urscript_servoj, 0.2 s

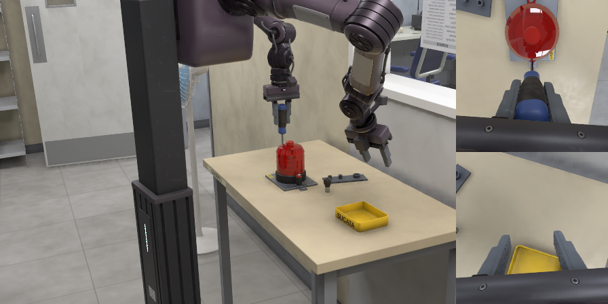R joints 53 72 -101 115 -16 -34 -89, 427 -249 944, 49 13 -86, 25 -97 0, 55. L joints 91 38 -124 108 -58 -9 -129, 401 170 975, 0 0 -100, -96 27 0, 29. Torso joints 919. Base. Camera -651 -1378 1476, 45 84 -31, 87 -49 -5
servoj([0.9328, 1.2486, -1.7592, 2.0092, -0.2746, -0.5928, -1.5455]) # right
rq_move(126) # right
servoj([1.5895, 0.6664, -2.1662, 1.8833, -1.0065, -0.1611, -2.2503]) # left
rq_move(188) # left
set_torso([0.919])
set_base([0.000, 0.000, 0.0000])

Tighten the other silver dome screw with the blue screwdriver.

servoj([0.9319, 1.2494, -1.7600, 2.0105, -0.2719, -0.5937, -1.5470]) # right
servoj([1.5449, 0.6938, -2.0985, 1.8822, -1.0554, -0.1816, -1.8868]) # left
rq_move(255) # left
